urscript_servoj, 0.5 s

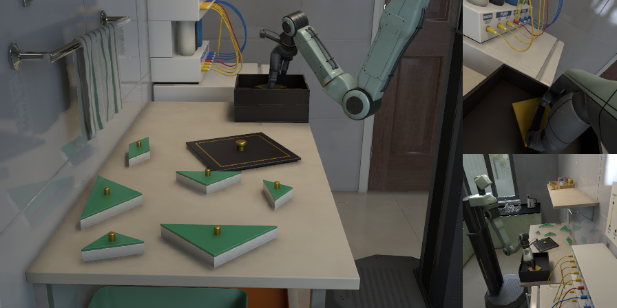R joints 33 13 124 -22 -104 46, 484 -325 903, 22 3 -97, 7 -100 -2, 32, tips 19 20 149, 19 89 150, 8 54 76, -13 52 67. Torso joints 572. Base. Camera 416 1610 1332, 10 -93 -34, -99 -11 0
servoj([0.5728, 0.2312, 2.1690, -0.3876, -1.8232, 0.7996])
rq_move(184)
set_thumb([0.019, 0.020, 0.149])
set_index([0.019, 0.089, 0.150])
set_middle([0.008, 0.054, 0.076])
set_ring([-0.013, 0.052, 0.067])
set_torso([0.572])
set_base([0.000, 0.000, 0.0000])

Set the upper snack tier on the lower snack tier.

servoj([0.5735, 0.2484, 2.1758, -0.3863, -1.8526, 0.7922])
rq_move(168)
set_thumb([0.019, 0.014, 0.149])
set_index([0.019, 0.095, 0.150])
set_middle([0.008, 0.054, 0.078])
set_ring([-0.013, 0.051, 0.069])
set_base([0.000, 0.000, -0.0002])
